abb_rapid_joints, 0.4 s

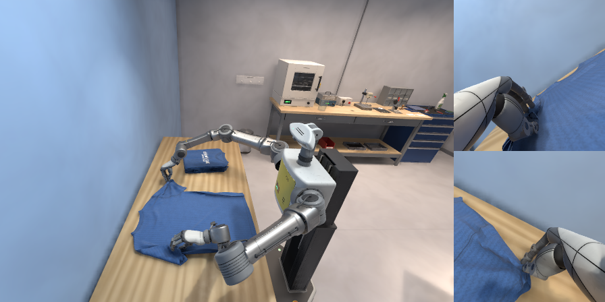R joints 78 57 -97 54 -72 36 -163, 801 -344 42, -8 15 -99, 99 -8 -9, 0, tips 18 47 134, 26 58 137, 3 49 134, -11 49 130. L joints 77 48 -122 114 -14 -89 136, 660 164 31, 64 7 -77, -76 -7 -64, 28, tips 15 -29 134, 25 -73 135, 6 -73 135, -11 -73 131. Torso joints 659. Base. Camera 518 813 963, -8 -86 -50, -100 6 7
T_ROB_R: MoveAbsJ [78.1,56.6,-97.1,53.5,-71.8,36.2,-163.4], vmax, fine, tool0;
T_ROB_R: g_MoveTo 0.0;
T_ROB_R: Set_thumb [17.9,46.9,134.0];
T_ROB_R: Set_index [26.5,57.7,136.8];
T_ROB_R: Set_middle [3.2,48.6,133.7];
T_ROB_R: Set_ring [-11.3,49.3,130.3];
T_ROB_L: MoveAbsJ [76.7,47.8,-121.5,114.4,-14.0,-88.7,136.2], vmax, fine, tool0;
T_ROB_L: g_MoveTo 27.9;
T_ROB_L: Set_thumb [15.0,-28.7,134.0];
T_ROB_L: Set_index [25.0,-72.8,135.2];
T_ROB_L: Set_middle [6.4,-72.7,135.2];
T_ROB_L: Set_ring [-11.3,-73.4,131.4];
Set_torso [658.9];
Set_base [0.0,0.0,0.0];

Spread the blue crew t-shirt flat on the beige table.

T_ROB_R: MoveAbsJ [78.1,56.6,-97.1,53.5,-71.8,36.2,-163.5], vmax, fine, tool0;
T_ROB_R: Set_thumb [21.7,77.5,118.4];
T_ROB_R: Set_index [19.9,34.4,126.4];
T_ROB_R: Set_middle [5.1,41.6,129.6];
T_ROB_R: Set_ring [-11.2,51.5,130.8];
T_ROB_L: MoveAbsJ [76.7,47.9,-121.2,113.5,-13.9,-87.7,136.3], vmax, fine, tool0;
T_ROB_L: g_MoveTo 25.9;
T_ROB_L: Set_thumb [15.0,-29.7,134.0];
T_ROB_L: Set_index [25.0,-70.8,135.2];
T_ROB_L: Set_middle [6.4,-70.7,135.2];
T_ROB_L: Set_ring [-11.3,-71.4,131.4];
Set_base [-0.1,0.0,0.0];
